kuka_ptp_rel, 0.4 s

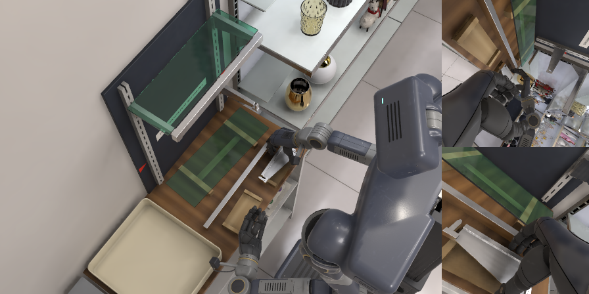R joints 0 -13 -5 93 4 -39 2, 418 -142 831, 6 11 -99, 100 5 7, 66, tips 15 -18 121, 21 62 125, 4 63 125, -13 63 122, -27 75 109. L joints 0 -17 29 85 88 -95 43, 318 128 987, 8 -90 42, -53 32 79, 48, tips 15 -16 124, 21 -79 125, 4 -78 125, -12 -79 122, -28 -81 109. Torso joints 725. Base. Camera 29 594 2528, 30 -34 -89, -81 -58 -5

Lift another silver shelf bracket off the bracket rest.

R: GRIP(34.4)
R: SET_thumb({thumb_x -1.5, thumb_y 17.7, thumb_z 3.2})
R: SET_index({index_x -0.5, index_y -11.8, index_z -4.4})
R: SET_middle({middle_x 0.3, middle_y -12.8, middle_z -6.2})
R: SET_ring({ring_x 0.5, ring_y -12.0, ring_z -5.0})
L: GRIP(48.2)
